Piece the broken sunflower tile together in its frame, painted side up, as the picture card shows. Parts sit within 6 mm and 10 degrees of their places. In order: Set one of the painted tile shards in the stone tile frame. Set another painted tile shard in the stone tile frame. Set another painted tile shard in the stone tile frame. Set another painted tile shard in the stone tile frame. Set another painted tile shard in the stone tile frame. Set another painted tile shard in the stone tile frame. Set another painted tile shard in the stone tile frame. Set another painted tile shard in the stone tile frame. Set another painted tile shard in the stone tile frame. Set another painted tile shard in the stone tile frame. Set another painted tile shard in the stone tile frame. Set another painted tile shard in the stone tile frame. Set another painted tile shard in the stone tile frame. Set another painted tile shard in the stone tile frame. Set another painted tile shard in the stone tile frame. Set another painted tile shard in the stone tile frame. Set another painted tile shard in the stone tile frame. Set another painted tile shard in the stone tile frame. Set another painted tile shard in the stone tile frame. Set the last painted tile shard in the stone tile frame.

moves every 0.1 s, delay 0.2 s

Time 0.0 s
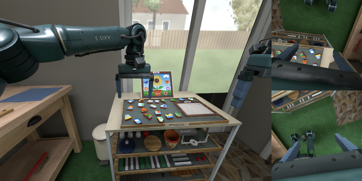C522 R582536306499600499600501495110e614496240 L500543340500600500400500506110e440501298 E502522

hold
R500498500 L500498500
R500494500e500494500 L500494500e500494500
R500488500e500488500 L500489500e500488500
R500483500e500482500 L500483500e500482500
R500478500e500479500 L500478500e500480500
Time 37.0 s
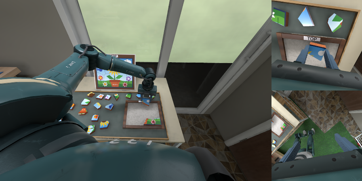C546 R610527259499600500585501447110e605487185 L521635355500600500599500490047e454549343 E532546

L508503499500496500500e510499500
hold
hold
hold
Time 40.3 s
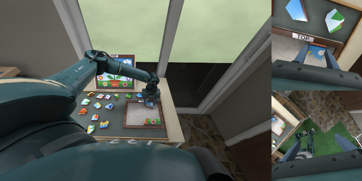C546 R610527259499600500585501447110e605487185 L525640354501600496600499498053e458552342 E532546

L478491497500496501500
L467496496500494501500
L454500494500492500500
L444501492500490500500
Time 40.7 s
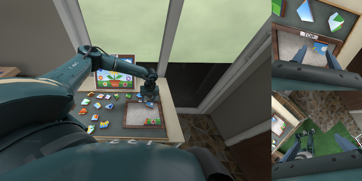C546 R610527259499600500585501447110e605487185 L518634353501600496600499503060e449549343 E532546

L439500491500489501500
L439500491501489501500
L439500492501489501500e445491478
L439500492500489500500e449493474
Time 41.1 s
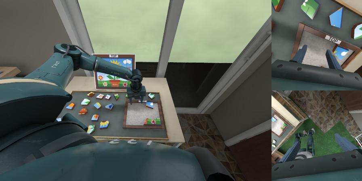C546 R610527259499600500585501447110e605487185 L495634350501600497599499517060e426546338 E532546

L439500492500489501500e449493469
L438500491500489501500
L438500491500488501500
L438500491500488501500
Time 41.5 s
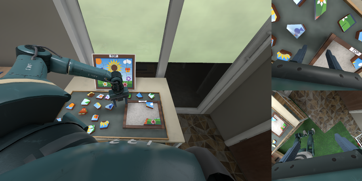C546 R610527259499600500585501447110e605487185 L470635347501600498594499533060e404544325 E532546

L439500491500489501500
L439500491501490501500
L439500491501489501500
L440500492500489501500e478495454
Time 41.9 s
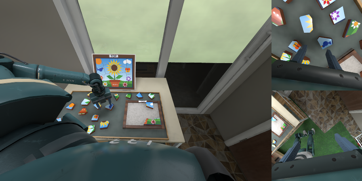C546 R610527259499600500585501447110e605487185 L444635343501600498588500548060e388541306 E532546

L447504493500490500500e484497463
L457509493500492500500e489499474
L468510495500495501500
L478508497500496501500
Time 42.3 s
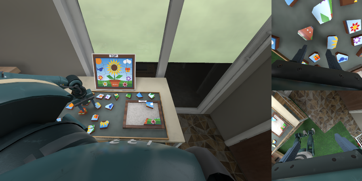C546 R610526259499600500585501447110e605487186 L421635340502600500580499561060e381539290 E532546

L487505498
L493503499
hold
L499501500
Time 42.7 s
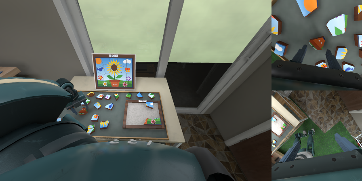C546 R610526259499600500585501447110e605487186 L413638339501600499577500564060e380539288 E532546

hold
hold
L500507501501499500500
L499514501
L499516501
